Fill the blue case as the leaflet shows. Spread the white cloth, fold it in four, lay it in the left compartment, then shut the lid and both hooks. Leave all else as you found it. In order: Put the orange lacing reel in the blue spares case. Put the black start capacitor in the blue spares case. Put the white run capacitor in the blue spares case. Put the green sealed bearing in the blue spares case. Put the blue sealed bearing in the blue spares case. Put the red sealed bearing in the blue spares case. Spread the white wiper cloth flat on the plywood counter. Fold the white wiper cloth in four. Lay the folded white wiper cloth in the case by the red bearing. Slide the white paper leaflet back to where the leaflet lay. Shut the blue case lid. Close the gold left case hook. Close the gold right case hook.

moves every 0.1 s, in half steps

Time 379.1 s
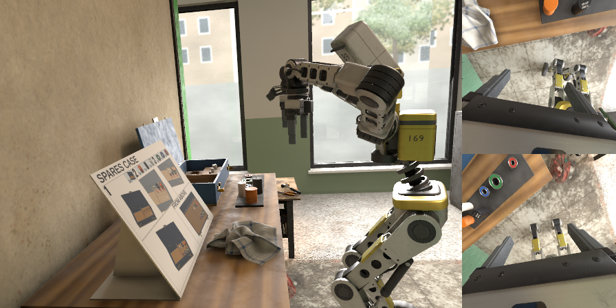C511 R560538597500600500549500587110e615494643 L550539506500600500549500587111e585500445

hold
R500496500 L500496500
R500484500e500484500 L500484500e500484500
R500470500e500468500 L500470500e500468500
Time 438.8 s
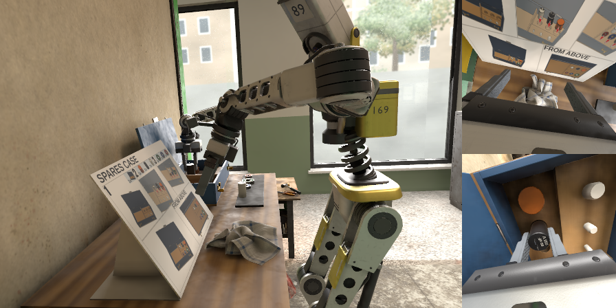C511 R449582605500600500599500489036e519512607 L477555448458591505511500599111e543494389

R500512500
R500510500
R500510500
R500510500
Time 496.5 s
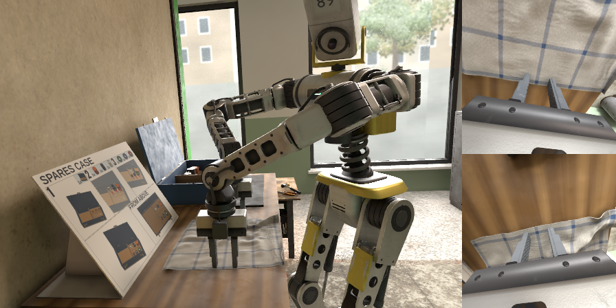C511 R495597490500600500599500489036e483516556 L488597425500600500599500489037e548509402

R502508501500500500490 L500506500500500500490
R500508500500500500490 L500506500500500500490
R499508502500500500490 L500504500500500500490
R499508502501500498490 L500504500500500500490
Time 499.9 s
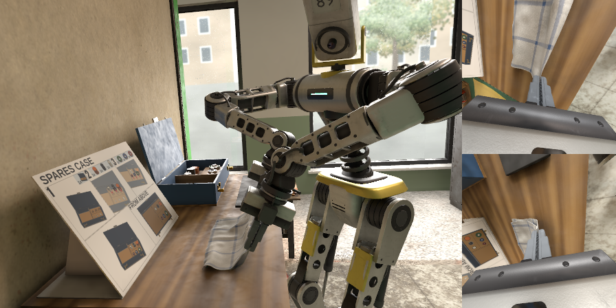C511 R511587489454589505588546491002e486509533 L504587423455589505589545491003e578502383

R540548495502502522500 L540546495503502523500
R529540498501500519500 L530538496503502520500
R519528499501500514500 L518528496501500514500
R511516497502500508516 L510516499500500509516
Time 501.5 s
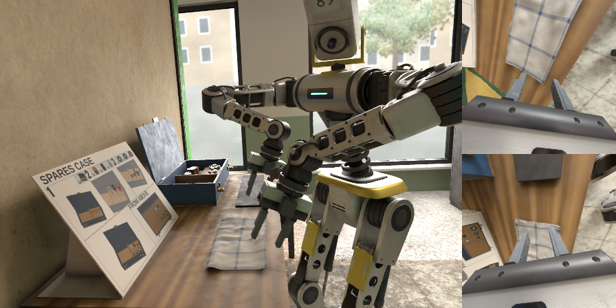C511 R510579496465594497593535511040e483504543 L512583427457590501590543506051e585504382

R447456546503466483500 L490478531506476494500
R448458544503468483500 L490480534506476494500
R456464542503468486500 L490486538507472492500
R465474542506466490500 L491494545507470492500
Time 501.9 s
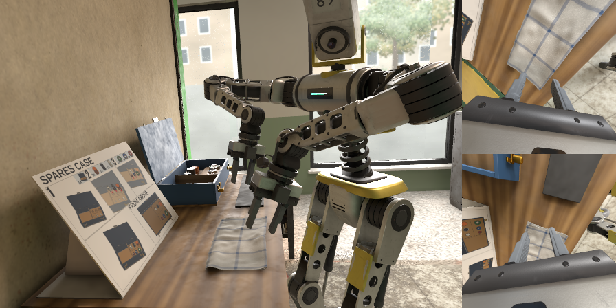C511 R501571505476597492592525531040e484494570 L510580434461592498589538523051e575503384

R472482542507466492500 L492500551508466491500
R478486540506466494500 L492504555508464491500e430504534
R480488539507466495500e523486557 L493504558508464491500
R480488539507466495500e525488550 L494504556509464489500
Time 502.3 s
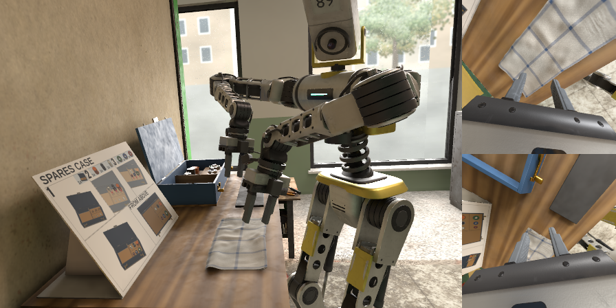C511 R495567514484598491580518557040e489491585 L508580447470595493581529550051e561504391

R479488538506466497500e525494549 L494504556509464489500
R479488538506468497500 L493504558508464491500
R479488538507468495500 L493504558508464491500
R479488541507466495500 L494504556508464491500
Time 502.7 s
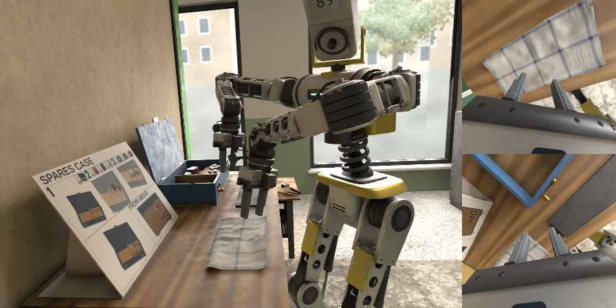C511 R491565521488599492567514573040e494491595 L507581458478597492569521570051e550507400

R479488541506466494500 L494504556509464491500
R479488541505466496500 L495504559509466491500
R479488538506466497500 L495504559509466489500
R479488538506466497500 L493504558509464489500
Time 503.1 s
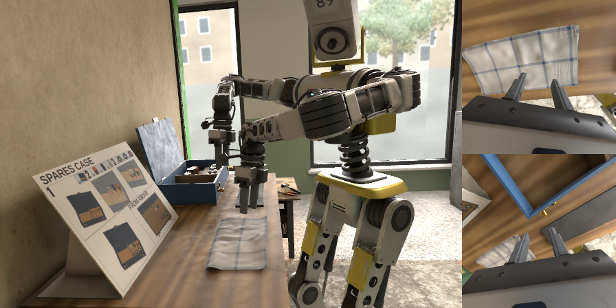C511 R486562531494600495544508590040e500492603 L505582472489599494546511588051e542512410

R479486538507468495500 L493504558508464491500
R479486541507468495500 L493504558508464491500
R480488539506468497500 L495504559508466491500e476512546
R481490538505468496500 L495502554508468491500e480512544
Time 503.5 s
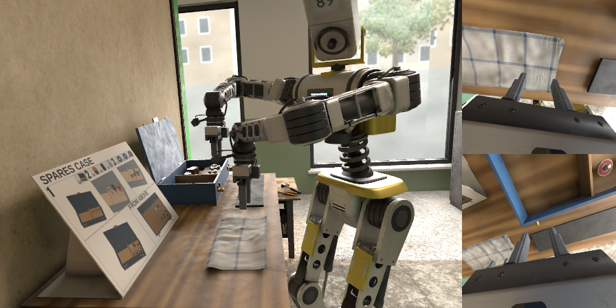C511 R482559540498600498521502598040e504493608 L503582484497600497522503598051e536515420

R484490528505476496500 L495502541506476494500e487510532
R489494519504484497500 L496502528505484496500e492504518
L497500514503492499500e496504511
R498500503 Le500500500
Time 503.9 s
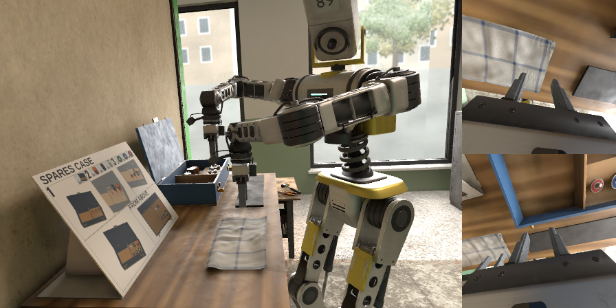C511 R480558543500600500511500599040e506494610 L503583489500600500511500599051e534517425

hold
R500500500
L500502500
L500508500
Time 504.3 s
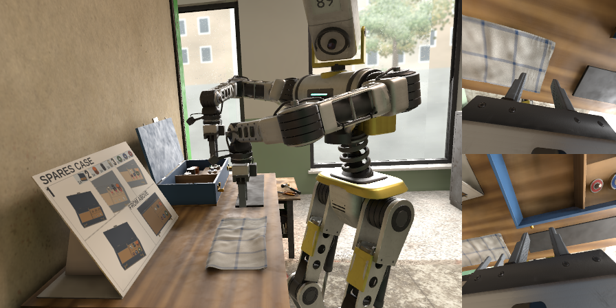C511 R480558543500600500511500599040e506494610 L503583489500600500511500599051e533517425

L499518502497500501500
L496532503493500501500
L495544504491500500500
L495546504493500501500
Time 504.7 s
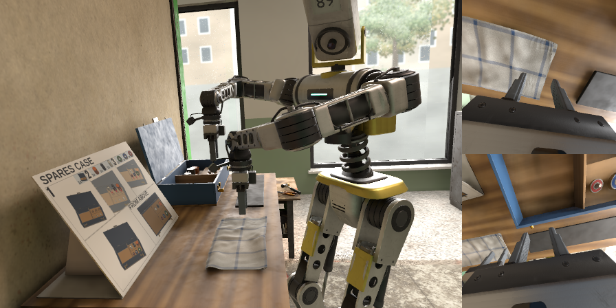C511 R480558543500600500511500599040e506494610 L502590490500600495511505599051e533520429

L496540503495500502500
L497532501
L498524499497500501500
L500516500
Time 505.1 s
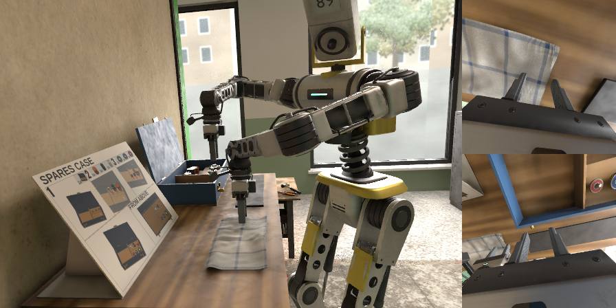C511 R480558543500600500511500599040e506494610 L501597490499600492511508599051e533523432

L500510500
hold
L500506500
L500506500500500500460
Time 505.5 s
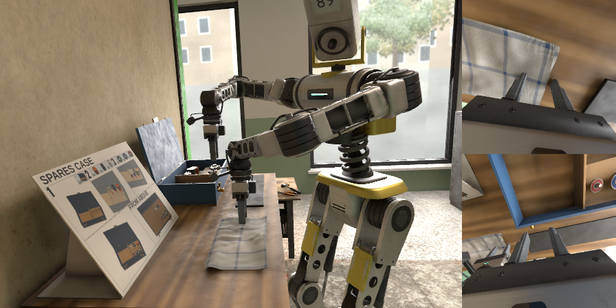C511 R480558543500600500511500599040e506494610 L501597490499600493511507599051e533524432

L500506500500500500460
L499504497499500502461
L501504498500500500500
hold
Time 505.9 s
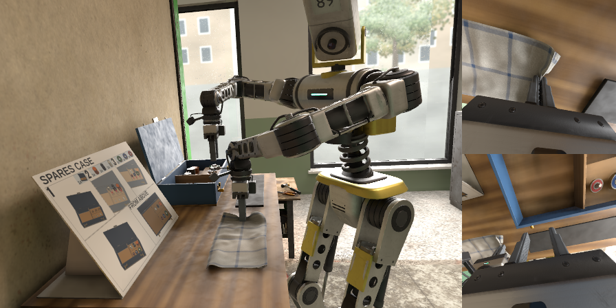C511 R480558543500600500511500599040e506494610 L501597490499600493511507599004e533524432

hold
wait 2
L499490497503500499500
L499472493505500498500
L498446483510500499500
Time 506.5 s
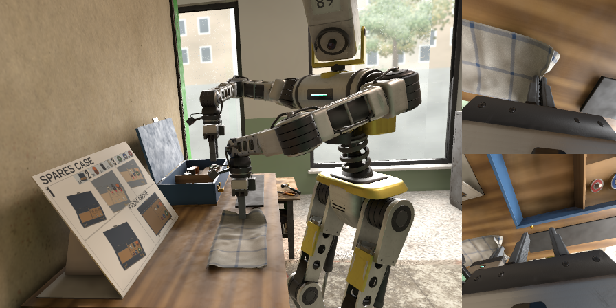C511 R480558543500600500511500599040e506494610 L501593489500600495512505599004e533523430

L498428476513500498500e510464453
L495420460513500498500e515456444
L493424448511500497500
L492434436513500498500
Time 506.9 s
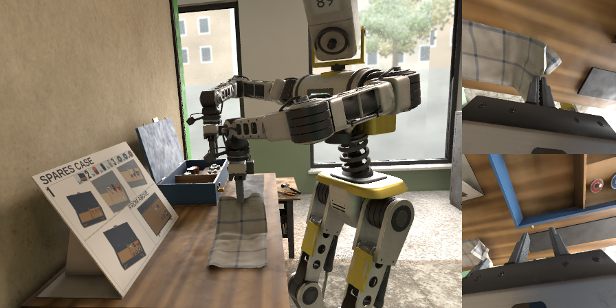C511 R480558543500600500511500599040e506494610 L500577480501600505511495599004e537515418

L491446426515500497500
L489460418520500497500
L489474414522500498500
L490490412522500498500
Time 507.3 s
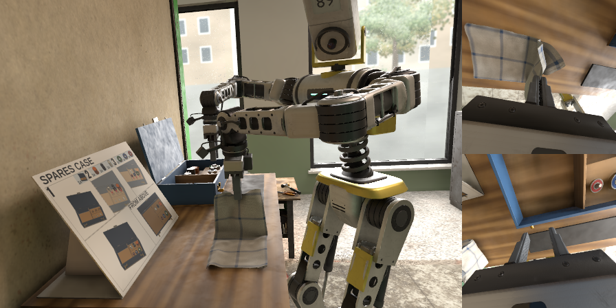C511 R480558543500600500511500599040e506494610 L498569462502598519511481597004e547513403

L489500409520500497500
L488514411521500496500
L488526415523500497500e542516471
L491538422522500498500
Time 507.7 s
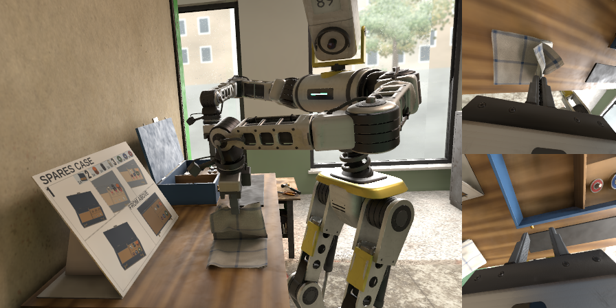C511 R480558543500600500511500599040e506494610 L496573443504594535511465593004e558516395

L492544429520500497500
R501500498 L494548446517500498500
R502502492500500500503 L495548460515500497500
R510508474 L495548472514500499500
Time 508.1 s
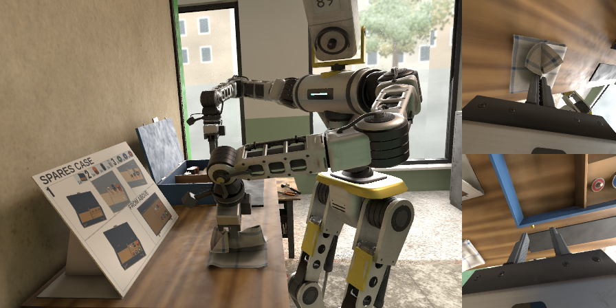C511 R480558542500600500511500599043e505494610 L495581433505589546510454588004e562522394

R520512452e469478465 L497548477514500499500
R529518427 L497546480514500499500
R536522410 L498540483513500498500
R539524402 L499530486510500499500
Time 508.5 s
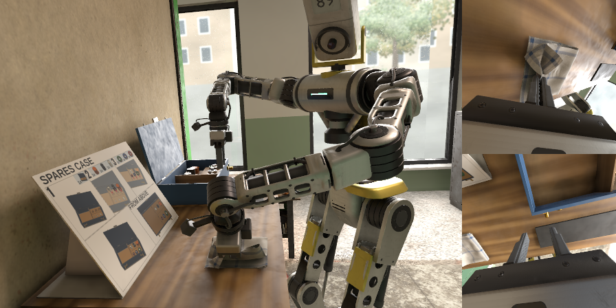C511 R487562526500600500511500599043e496489597 L494592428506583556509444582004e561528396

R540524401 L499520493505500498513
R540524401 L500510496
R540524401e462494387 L499502497
R533524399 L499498490
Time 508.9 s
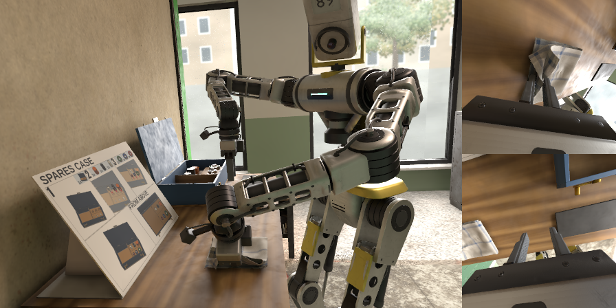C511 R496567504500600500511500599043e486488574 L494594427507582557509443582017e560530398

R524526399 L498496483
R514528398 L495492472499500502500
R503528396 L494486465494498503500
R499528396 L495472468484496507500
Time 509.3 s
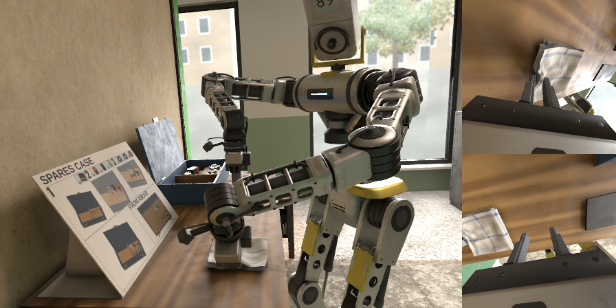C511 R498574482500600500512500599043e483492550 L494591421505584554509446583017e560528397

R496530397 L496458475474496513540
R497528400 L496444482471494518540e536452460
R494526408 L495434488470494520540
R495520431 L493424492473494524534
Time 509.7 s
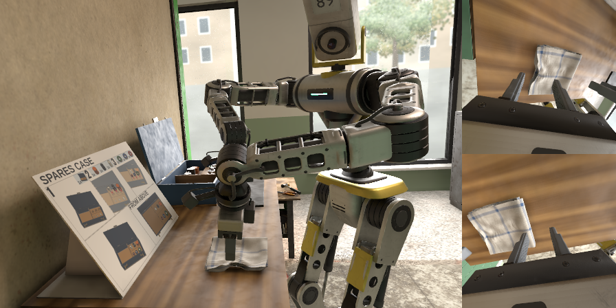C511 R498580461500600500512500599043e487499530 L493579417491593535512466593057e568519390

R495512456 L489416496474494527500
R496506479 L486410497475494528500
L486410497475496528500
L487414495478496527500
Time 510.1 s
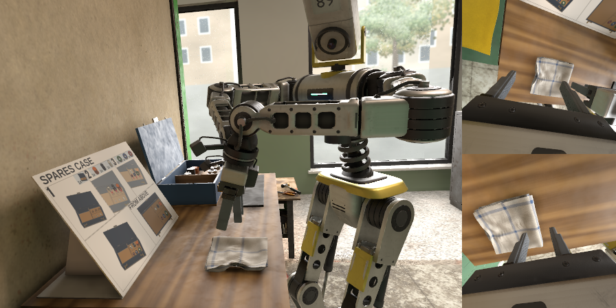C511 R498581457500600500512500599043e489502525 L490560416470594516513487598090e574511385

L489420496479496525500
L490438497484496521500
L494458499489498512500e504478497
L497480498494500506500
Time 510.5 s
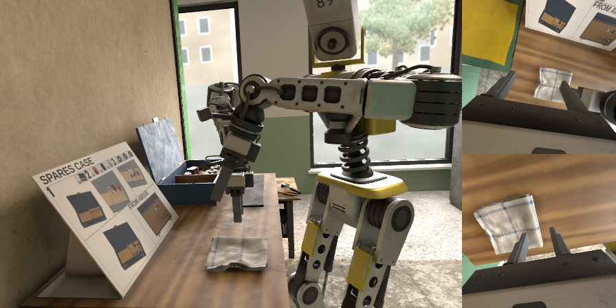C511 R498581457500600500511500599043e489502525 L488548416458591505511500599090e577506384

hold
hold
hold
R501508498
R501520494
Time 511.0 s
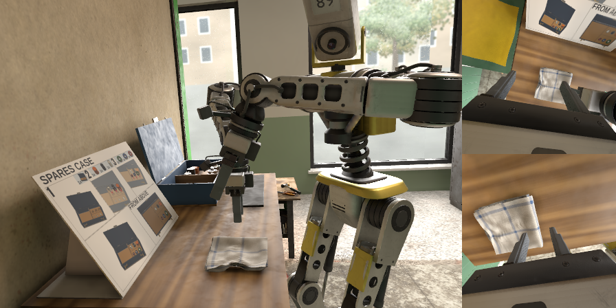C511 R498581457500600500511500599043e489502525 L488548416458591505511500599090e577505384

R503536490500502500500e508514482
R505546487500504500500e512522475
R505548487500504500500
R503544490500504500500
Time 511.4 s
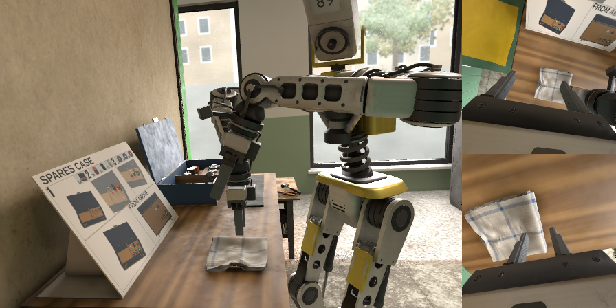C511 R499590455500600500514500599043e491507521 L488548416458591505511500599090e577505384

R500536496
R499526497
R498516499
R500512500
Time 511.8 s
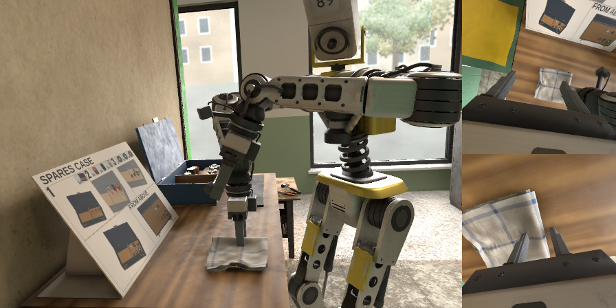C511 R499596454500600500515500599043e493511519 L488548416458591505511500599090e577505384

hold
hold
hold
R500502500500500500460
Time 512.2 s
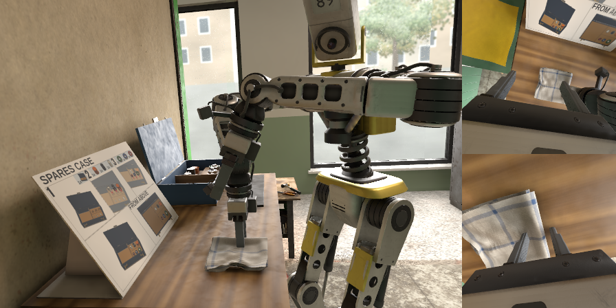C511 R499596454500600500515500599043e493511519 L488548416458591505511500599090e577505384

R500502500500500500460
R500502500500500500460
hold
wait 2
R500494500
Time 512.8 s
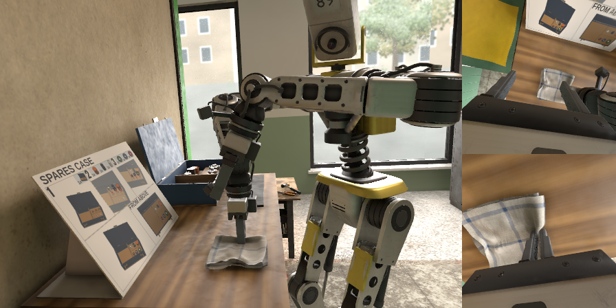C511 R499596454500600499515501599007e493511519 L488548416458591505511500599090e577505384

R500482500
R500458500
R500434500
R500414504
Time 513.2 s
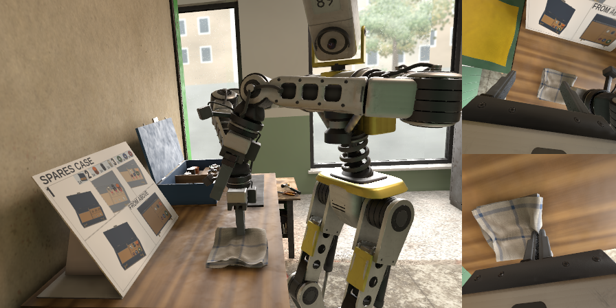C511 R499588454500600499515501599003e491506520 L488548416458591505511500599090e577505384

R502402508
R502396513
R505396516503498499500
R508398527503490499500
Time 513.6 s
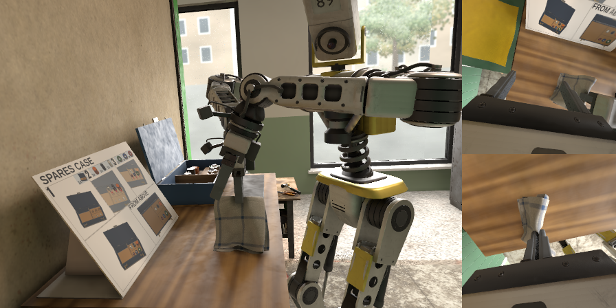C511 R499566456500600500514500599003e490493526 L488548416458591505511500599090e577505384

R512404536500484500500
R514410545500480500500
R515420547501476498500
R512440539501480498500e499464538
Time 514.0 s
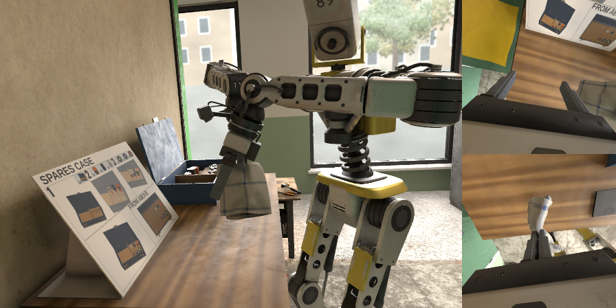C511 R502547465500600500500500600003e488483536 L488548416458591505511500599090e577505384

R509462525500488500500
R505482512502494501500
R501496503
hold
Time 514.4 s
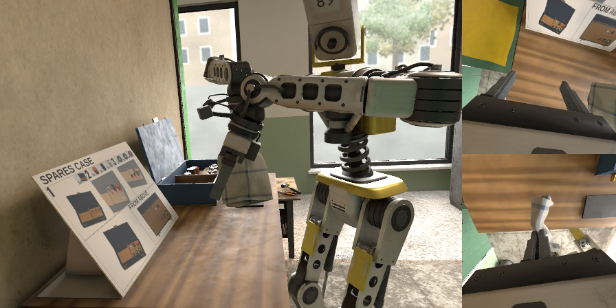C511 R503541469499600500494500600003e488479539 L488548416458591505511500599090e577505384

hold
hold
B500500499
B500500491
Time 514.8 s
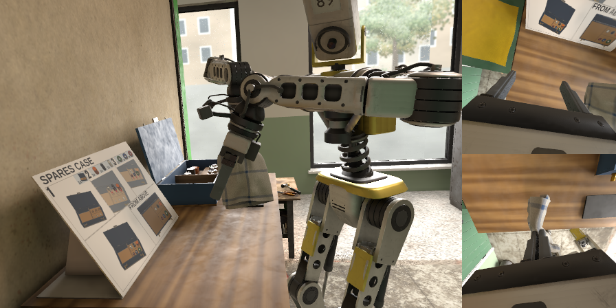C511 R503542469499600500494500600003e488479539 L488548416458591505512500599090e577505384

B500500476
R499500502 L499500502 B500500459
L498500503 B500500445
L498500503 B500500436
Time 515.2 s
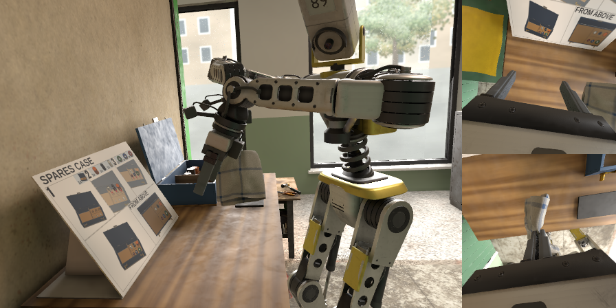C511 R499542479499600500505500600003e492479550 L478548428459591510522500597090e563505386

R499500502 B500500432
B500500433
B500500439
B500500450
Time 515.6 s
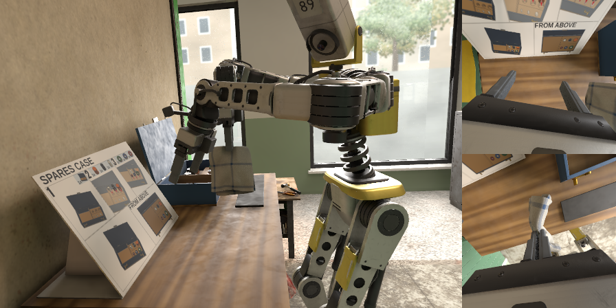C511 R494542498500600500524500597003e502480569 L464548452461591517541500591090e539505394

B500500465
R501500498 B500500482
L502500497
R502500497
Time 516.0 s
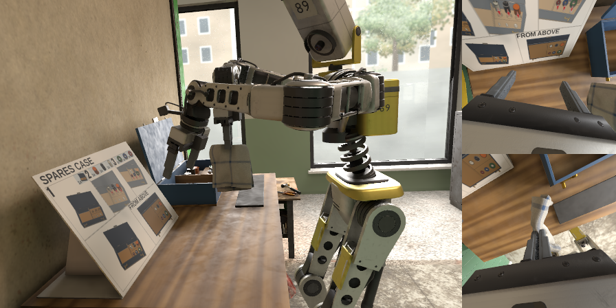C511 R494542504500600500531500595003e506480575 L460548460463591520547500588090e531505398

hold
L500500500
hold
hold
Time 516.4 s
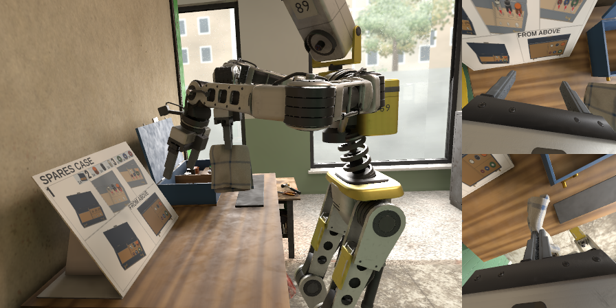C511 R494542504500600500531500595003e506480574 L460548460463591520547500588090e531505398

hold
hold
R488498509500498500500 L488492500501496503500
R471498518500494500500 L473484499502492508500
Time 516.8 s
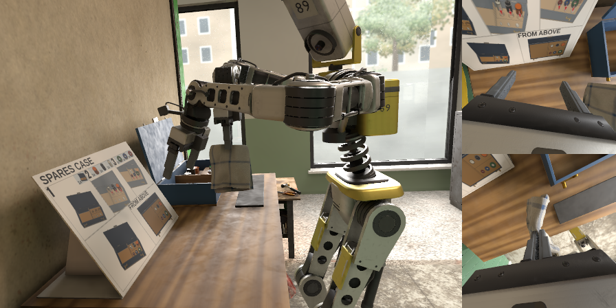C511 R493541504499600501530500595003e506480575 L460547460462590520546500589090e531505398

R448496535500490500500 L451472498504488514500
R430492548500486500500 L434462495506484517500
R418492557500482500500 L422454495507480520500
R416492561500482500500 L419452494508478523500
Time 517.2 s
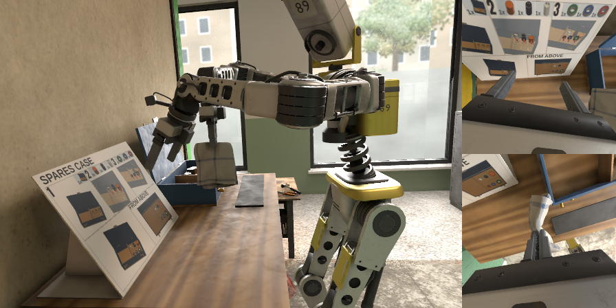C511 R479540513500600500520500598003e506482580 L447540459449584518536501593090e528504401

R416496563500486500500 L419450494507478524500
R420500565500488500500 L419450494507478524500e475488528
R427508569 L422452493508478523500e478486527
R434518569 L430458493507480520500
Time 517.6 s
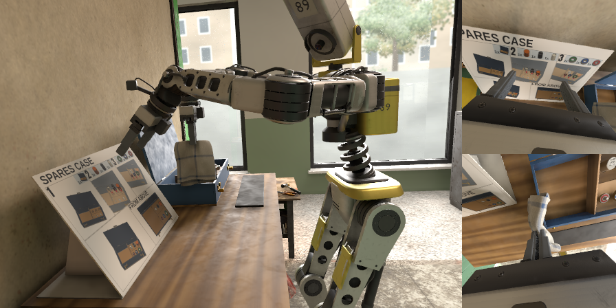C511 R462540527500600500512500599003e506485584 L429529457433573513519501598090e522502407

R451538555 L448468494505486516500
R467556539 L465476497503490511500
R484574525499500502500 L483488497
R497584521497500501500
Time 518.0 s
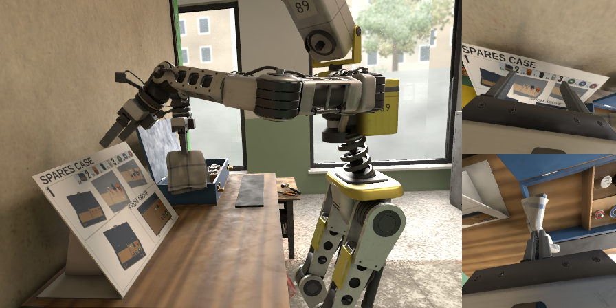C511 R454552536500600500512500599003e505492587 L421524456426567509511500599090e519501411

R505580532493500501500
R508570548487500502500e521530557
R509560562482500504500
R510558568477500503500
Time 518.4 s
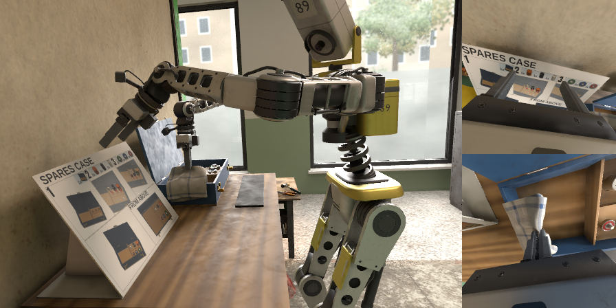C511 R455567546499600491512509599003e509500598 L421524456426567509511500599090e519501411

R509556567475500504500
R508558564473500503500
R505560556473500503500
R506560547473500503500
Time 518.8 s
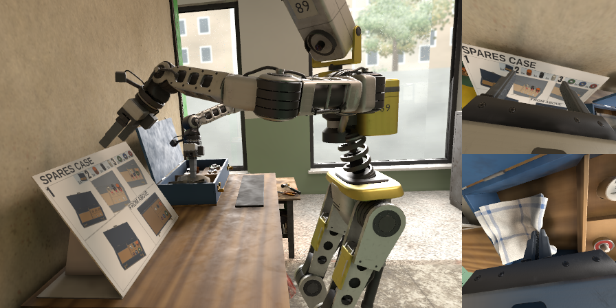C511 R456580560497596472511528595003e518509612 L421524456426567509512500599090e519501411

R506554535480500503500
R503544527485500503500
R501532514490500501500
R501522510495500502513
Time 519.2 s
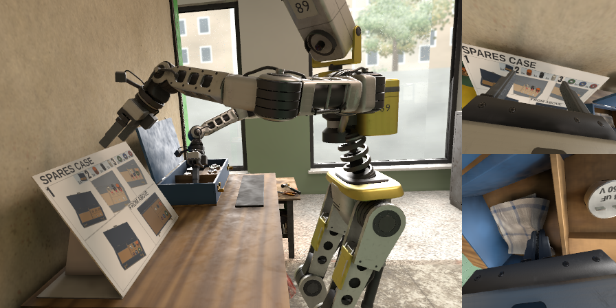C511 R457590566495592460511540591003e522516616 L421524456426567509512500599090e519501411

hold
hold
hold
hold
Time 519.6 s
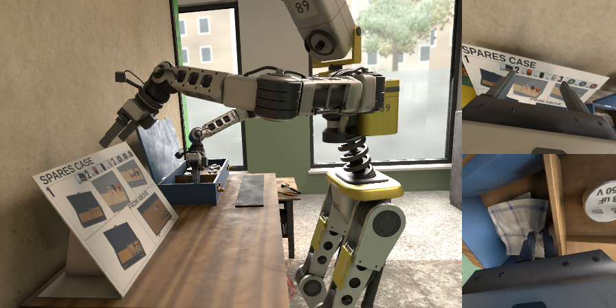C511 R457591566495591460510541591016e523517616 L421524456426567509511500599090e519501411

R501492503503500499500
R501480507505500498500
R501462510512500500500
R505444512517502503500
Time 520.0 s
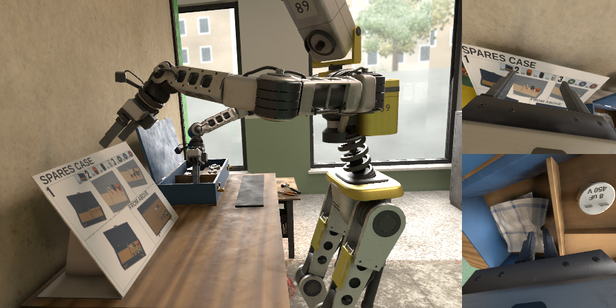C511 R458585568495594465510535593016e523514617 L421524456426567509511500599090e519501411

R507426513526504507500e509446517 L500500500
R508416511530504512540e508440514
R507408508531504515540e510440510
R503404511529504518540
